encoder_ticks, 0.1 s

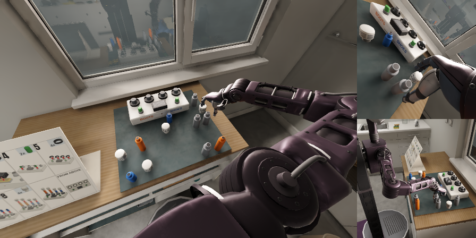R joints 93 106 -109 118 68 -40 21, 378 -431 128, 0 0 -100, 100 0 0, 70, tips 13 -2 105, 20 80 106, 5 80 105, -8 34 56, -18 33 50. Torso joints 658. Base. Head -37 51. Camera 130 -58 593, 49 -37 -79, -60 -80 0
3111,3252,806,3394,2820,1591,2288,70,13,-2,105,20,80,106,5,80,105,-8,34,56,-18,33,50,658,0,0,2048,1628,2632

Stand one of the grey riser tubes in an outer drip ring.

3105,3256,802,3389,2823,1600,2279,70,13,-3,104,20,80,106,5,81,105,-8,34,55,-17,33,49,658,0,0,2048,1629,2632
